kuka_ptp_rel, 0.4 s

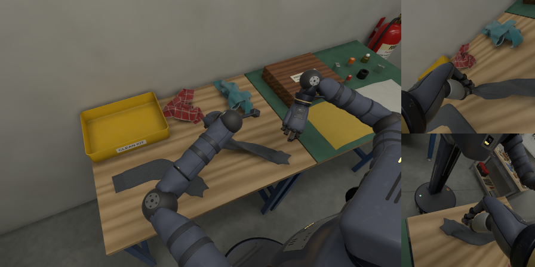R joints 50 66 -37 109 119 -103 -76, 377 -292 153, -2 1 -100, -52 86 2, 0, tips 12 46 123, 22 44 124, 7 51 128, -10 43 56, -22 42 51. L joints 79 9 -74 92 45 -87 63, 569 -77 152, 2 -1 -100, -97 23 -2, 0, tips 14 -38 125, 23 -49 125, 4 -42 122, -10 -43 56, -22 -42 51. Torso joints 652. Base. Camera 163 277 875, 49 -33 -81, -58 -82 -1

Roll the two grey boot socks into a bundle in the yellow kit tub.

R: PTP_REL {A1 1.19, A2 -0.30, A3 0.38, A4 -0.34, A5 0.80, A6 -1.08, A7 0.92}
R: SET_thumb({thumb_x -2.2, thumb_y -17.1, thumb_z 9.7})
R: SET_index({index_x 3.2, index_y 10.5, index_z 4.3})
R: SET_middle({middle_x 1.3, middle_y 12.4, middle_z 6.0})
R: SET_ring({ring_x 0.2, ring_y -2.0, ring_z 4.5})
R: SET_little({little_x 0.4, little_y -1.0, little_z 3.5})
L: PTP_REL {A1 0.01, A2 -0.17, A3 -0.04, A4 -0.31, A5 0.01, A6 0.08, A7 -0.11}
